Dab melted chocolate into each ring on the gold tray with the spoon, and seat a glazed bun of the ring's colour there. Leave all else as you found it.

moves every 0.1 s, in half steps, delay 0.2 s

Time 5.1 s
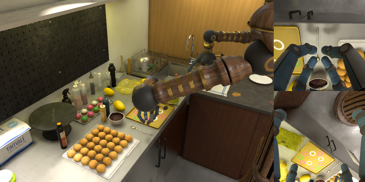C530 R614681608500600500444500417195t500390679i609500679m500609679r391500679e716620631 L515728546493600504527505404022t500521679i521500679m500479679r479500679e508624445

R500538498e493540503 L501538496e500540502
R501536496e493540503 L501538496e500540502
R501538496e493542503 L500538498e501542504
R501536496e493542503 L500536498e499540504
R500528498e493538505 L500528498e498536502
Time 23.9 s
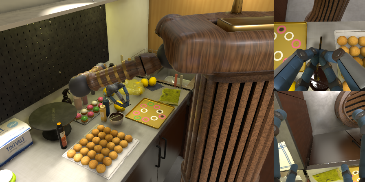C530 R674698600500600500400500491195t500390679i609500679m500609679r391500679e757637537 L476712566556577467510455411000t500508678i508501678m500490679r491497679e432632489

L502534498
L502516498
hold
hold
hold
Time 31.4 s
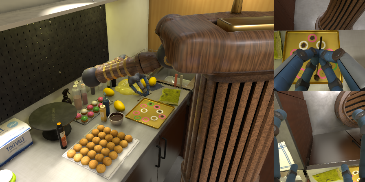C530 R674698600500600500400500491195t500390679i609500679m500609679r391500679e757637537 L509708595555577468510456411000t500508678i508501678m500490679r491497679e436636517

L404500419e482478419
L404502419e487480422
L413512425e493486433
L427524438e498494451
L457546463e504510478
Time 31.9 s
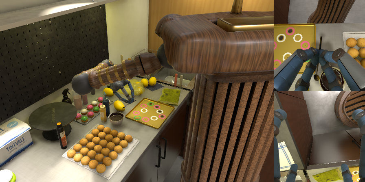C530 R674698600500600500400500491195t500390679i609500679m500609679r391500679e757637537 L483709573555577468510455411000t500508678i508501678m500490679r491497679e432632492

L483562484
L497554495
L502534498
L502514498
L500500498
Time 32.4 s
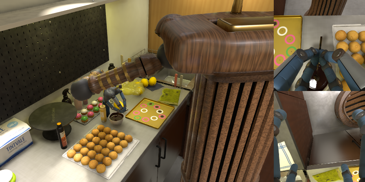C530 R674698600500600500400500491195t500390679i609500679m500609679r391500679e757637538 L475721566555576467509455411000t500508678i508501678m500490679r491497679e434637490

L500486498
L502472498
L505448503
L514430513e488468510
L547446540e491480543
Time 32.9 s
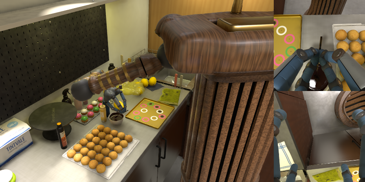C530 R674698600500600500400500491195t500390679i609500679m500609679r391500679e757637537 L475718566555577467510455411000t500508678i508501678m500490679r491497679e433634489

L578472571e501502578
L593490586
L594498588
L595500586
L595498586e528516604
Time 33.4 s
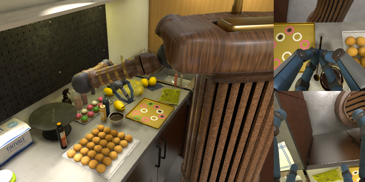C530 R674698600500600500400500491195t500390679i609500679m500609679r391500679e757637538 L492708583554577466509455411000t500508678i508501678m500490679r491497679e434634509

L593498586e534510607
L593502586e540512604
L591512584e549518600
L583524574e552520588
L550550545e542526555
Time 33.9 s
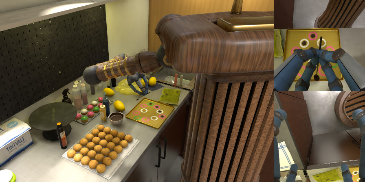C530 R674698600500600500400500491195t500390679i609500679m500609679r391500679e757637537 L517709607554577466509454412000t500508678i508501678m500490679r491497679e444638538

L517572516e531534520
L500560500e520530504
L497536495e510518500
L497516495
L498504498
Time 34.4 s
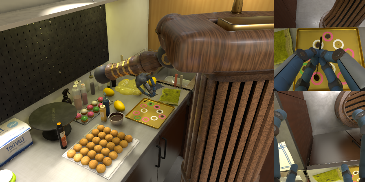C530 R674698600500600500400500491195t500390679i609500679m500609679r391500679e757637537 L527722616555576466509454412000t500508678i508501678m500490679r491497679e451645545

hold
hold
L500510498
L498522498
L499526496
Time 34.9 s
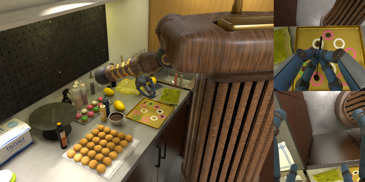C530 R674698600500600500400500491195t500390679i609500679m500609679r391500679e757637537 L527724616555577467510455411000t500508678i508501678m500490679r491497679e452645545

L501524496
L500514498
hold
L498488498
L498476489
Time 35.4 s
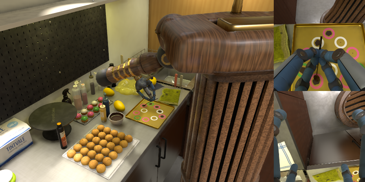C530 R674698600500600500400500491195t500390679i609500679m500609679r391500679e757637537 L527730616555577467509455411000t500508678i508501679m500490679r491497679e453648545

L500472461e478488475
L501478435e471492453
L500494429e476504448
L502512437
L504524460
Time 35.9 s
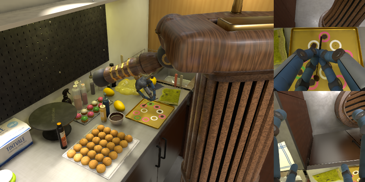C530 R674698600500600500400500491195t500390679i609500679m500609679r391500679e757637537 L527725607555577467510455411000t500508678i508501679m500490679r491497679e447646535

L501524484
L499516496
hold
L500486498
L498470498
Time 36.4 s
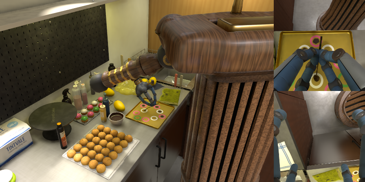C530 R674698600500600500400500491195t500390679i609500679m500609679r391500679e757637537 L527730600555577467510455411000t500508678i508501679m500490679r491497679e447649531

L498446498
L495426497e481464502
L475420485e472456486
L450426465e467460463
L421454445e464470436
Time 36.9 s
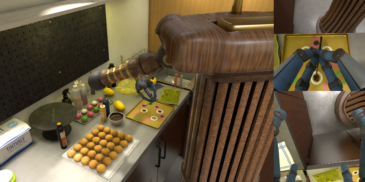C530 R674698600500600500400500491195t500390679i609500679m500609679r391500679e757636537 L526717599555577467510455411000t500508678i508501679m500490679r491497679e442641529

L399484435e470480418
L392498429e474482415
L392502429e480482418
L393502432e483478423
L393500432e486476428
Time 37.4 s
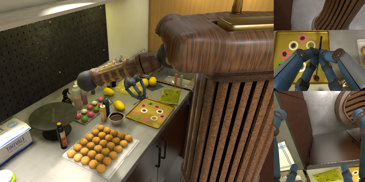C530 R674698600500600500400500491195t500390679i609500679m500609679r391500679e757637537 L502709583555577468510456411000t500508678i508501679m500490679r491497679e433635505

L403508435e492482439
L415522444e497490453
L446546463
L478564485
L498556498
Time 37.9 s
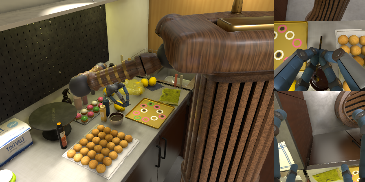C530 R674698600500600500400500491195t500390679i609500679m500609679r391500679e757636537 L476712567555577468510455411000t500508678i508501679m500490679r491497679e432632489

L502534500
L502514498
hold
L501488496
L500476498
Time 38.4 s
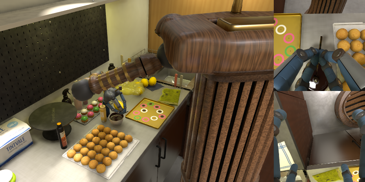C530 R674698600500600500400500491195t500390679i609500679m500609679r391500679e757636537 L474723566555577467509455411000t500508678i508501679m500490679r491497679e434636490

L502456498e490476500
L509440504e487468504
L536444524
L567462544
L588480559
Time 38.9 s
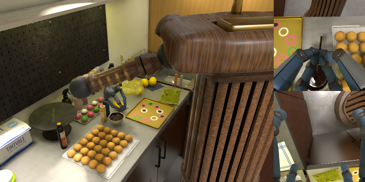C530 R674698600500600500400500491195t500390679i609500679m500609679r391500679e757637538 L476712567554577467510455411000t500508678i508501679m500490679r491497679e432631491

L595494564e510516580
L595498564e514516582
L594502562e518520581
L585520554
L569538544
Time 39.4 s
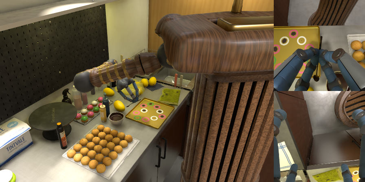C530 R674698601500600500400500491195t500390679i609500679m500609679r391500679e757637538 L500709584554577466509454412000t500508678i508501679m500490679r491497679e435635512

L538556526
L511562506
L499548496
L497528495e505508503
L498514498
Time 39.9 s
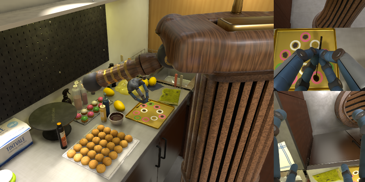C530 R674698600500600500400500491195t500390679i609500679m500609679r391500679e757637537 L513722593555576466509454412000t500508678i508501679m500490679r491497679e441644520

hold
hold
hold
hold
hold
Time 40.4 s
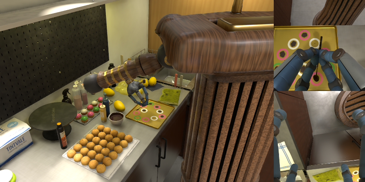C530 R674698600500600500400500491195t500390679i609500679m500609679r391500679e757637537 L512725593555577467509455411000t500508678i508501679m500490679r491497679e441644520

L501510496
L501522494
L503526495
L503524496
L501514496
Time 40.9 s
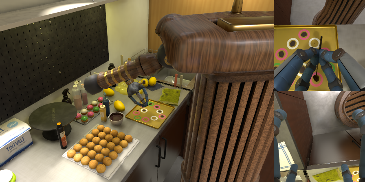C530 R674698600500600500400500491195t500390679i609500679m500609679r391500679e757637537 L513728592555577467510455411000t500508678i508501679m500490679r491497679e442646520

hold
L499488496
L500476490
L503474466
L506478440e483488454
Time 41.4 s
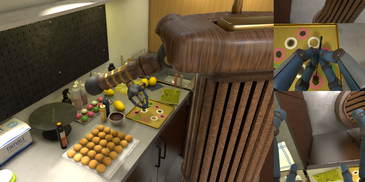C530 R674698600500600500400500491195t500390679i609500679m500609679r391500679e757636537 L513729591555577467510455411000t500508678i509501679m500490679r491497679e441646519

L508494432e486494450
L506512438
L506522462
L503524486
L501516496
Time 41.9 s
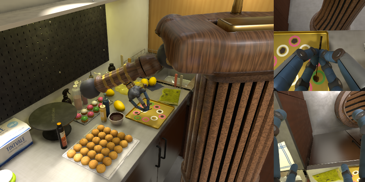C530 R674698600500600500400500491195t500390679i609500679m500609679r391500679e757637537 L514728577555577467510455411000t500508678i509501679m500490679r491497679e439646506

L500504498
L500488498
L498474498
L498454498
L496434499
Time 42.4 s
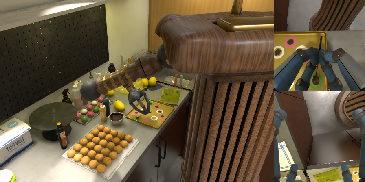C530 R674698600500600500400500491195t500390679i609500679m500609679r391500679e757637537 L515729576555577467510455411000t500508678i509501679m500490679r492497679e439646506

L480418496e478456496
L462416488e475448483
L427446477e481460463
L398482469e487472454
L385498464e489474453
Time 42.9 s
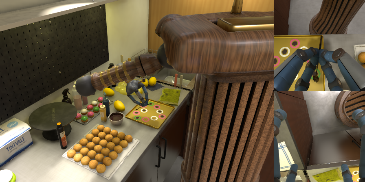C530 R674698600500600500400500491195t500390679i609500679m500609679r391500679e757637537 L508710575554577467510455411000t500508678i509501679m500490679r492497679e433635500

L386504467e492478460
L400514472e495486473
L421528476e499496485
L456548485
L485560495
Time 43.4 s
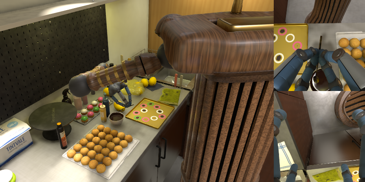C530 R674698600500600500400500491195t500390679i609500679m500609679r391500679e757637537 L478711566556577467510455411000t500508678i509501679m501490679r492497679e432631489

L500550498
L502530498
L502512498
hold
L500488498
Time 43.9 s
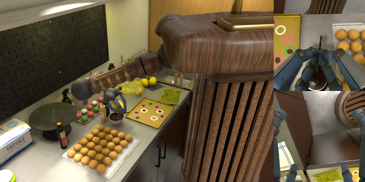C530 R674698600500600500400500491195t500390679i609500679m500609679r391500679e757637537 L475723565555576467509455411000t500508678i510500679m501490679r492497679e434636490

L502472498
L506448499e490474498
L516432499e488466500
L556446503e494486507
L600470508e502508519
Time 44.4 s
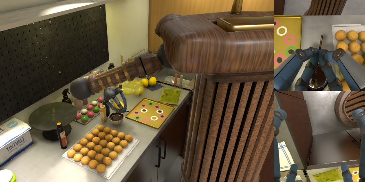C530 R674698600500600500400500491195t500390679i609500679m500609679r391500679e757636537 L475715566555577467510455411000t500508678i510500680m501490679r492497679e432631489

L622488510e508524532
L626496511e511528539
L626500511e511530545
L624500511
L620512510
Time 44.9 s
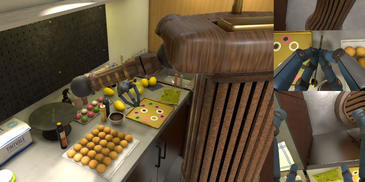C530 R674698600500600500400500491195t500390679i609500679m500609679r391500679e757637538 L504709568554577466510455411000t500508678i510500680m501490679r492497679e433635497

L606528509
L564552505
L522568500e520534512
L502558498
L496536497
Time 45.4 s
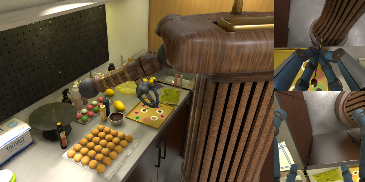C530 R674698600500600500400500491195t500390679i609500679m500609679r391500679e757637538 L529718571554577466509454411000t500508678i510500680m501490679r492497679e439646507

L498516498
hold
hold
hold
hold
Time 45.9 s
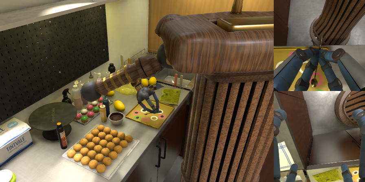C530 R674698600500600500400500491195t500390679i609500679m500609679r391500679e757637537 L529725571555577467509455411000t500508678i510500680m501490679r492497679e440648506

hold
L493490493
L490484488502500502500
L490496478505498513500
L491514465511494525500
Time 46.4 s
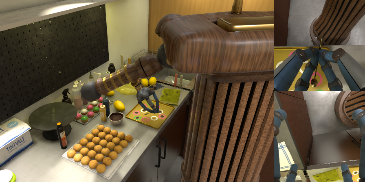C530 R674698600500600500400500491195t500390679i609500679m500609679r391500679e757637537 L528724570555577467510455411000t500508678i510500680m501490679r492497679e439647505

L484528450520492535500
L475538440522490541500
L468542438524490544500
L463546441522490543500
L465548452520490543500
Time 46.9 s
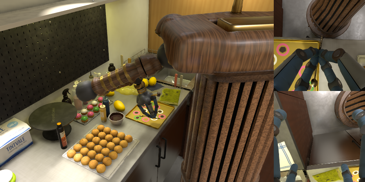C530 R674698600500600500400500491195t500390679i609500679m500609679r391500679e757637537 L523731559531594483527474407000t500508678i510500680m501490679r492497679e436641492

L471550463519492538500
L477546473513496525500
L483538482506498511500
L490530490
L497520495
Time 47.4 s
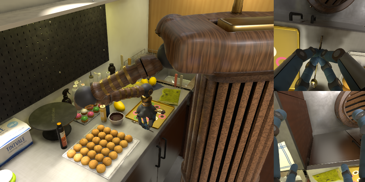C530 R674698600500600500400500491195t500390679i609500679m500609679r391500679e757637538 L514745549501600500538499407000t500508678i510500680m501490679r492497679e438644483

L500510498
hold
hold
hold
hold
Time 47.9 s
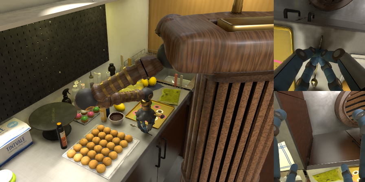C530 R674698600500600500400500491195t500390679i609500679m500609679r391500679e757637538 L513748548500600500538500407000t500508678i510500680m501490679r492497679e438645483

hold
hold
L500500500
hold
L500500498
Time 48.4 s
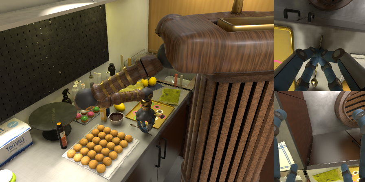C530 R674698600500600500400500491195t500390679i609500679m500609679r391500679e757637538 L513748548500600500538500407000t500508678i510500680m501490679r492497679e438645484

hold
Lt500484490i475500482m499524483r524503483
L500498498t500494495i487500490m499512491r511503491
Lt500507500i503500497m499496498r495503498
L500498498t500513501i510500499m499490500r488503500
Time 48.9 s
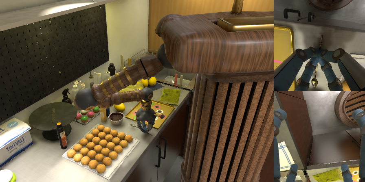C530 R674698600500600500400500491195t500390679i609500679m500609679r391500679e757637538 L513749548500600500538500407000t500509678i510500679m501490679r492497679e438645484

Lt500510501i509500500
L500498498r492501502
L500494498m500497501
L500490498502502502500
L500488498503506505500
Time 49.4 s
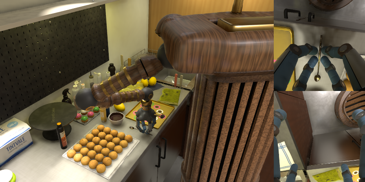C530 R674698600500600500400500491195t500390679i609500679m500609679r391500679e757637538 L513748548500600500538500407021t500520679i520500678m500480679r480500679e438645484

L503492496504512509500
L503496496504516509500
L502498498503512507500
L500498498503506505500
hold
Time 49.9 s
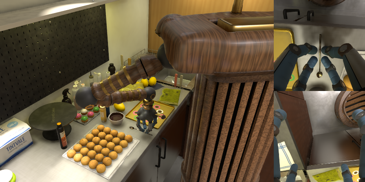C530 R674698600500600500400500491195t500390679i609500679m500609679r391500679e757637538 L513746548495600503529504404021t500520679i521500678m500480679r480500679e438645487

L500500498500502500500
L500500498
L500500498500500500500
L500500498500498500500
L498504498500494500500
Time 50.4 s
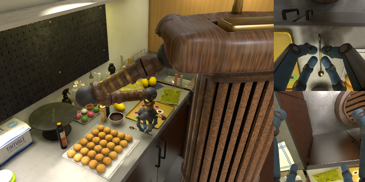C530 R674698600500600500400500491195t500390679i609500679m500609679r391500679e757637538 L514746548493600504526506404021t500520679i521500678m500480679r480500679e438645488

L496508497500490500500
L498510498500492500500
L498512500500496500500
L498512500
L500510498
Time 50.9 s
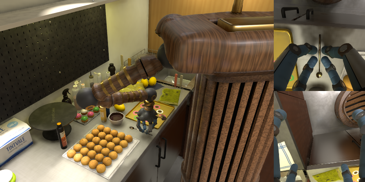C530 R674698600500600500400500491195t500390679i609500679m500609679r391500679e757637538 L513748548493600503532505405021t500520679i521500678m500480679r480500679e439647486

L500510498
L500510498
L500500498
Li500500501
hold
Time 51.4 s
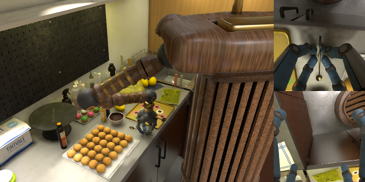C530 R674698600500600500400500491195t500390679i609500679m500609679r391500679e757637538 L513751548493600503532505405020t500519678i520500678m500480679r480500679e439648486

hold
Lt500501500
hold
Li499499500m500501500r501500500
L499502496502498500500t500496500i495499500m500505500r505500500
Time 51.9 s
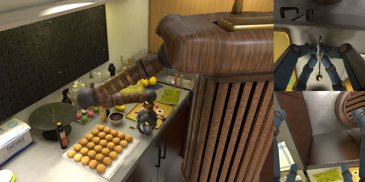C530 R674698600500600500400500491195t500390679i609500679m500609679r391500679e757637538 L513750548493600503532505405021t500520679i520500679m500480679r480500679e439648486

L497506495
L497508495t500496500i495500500m500506500r506500500
Lt500496501i496501501m500506500r506500500
Lt500497501i496501501m500506500r506500500
Lt500497500i496501500m500506499r506500499
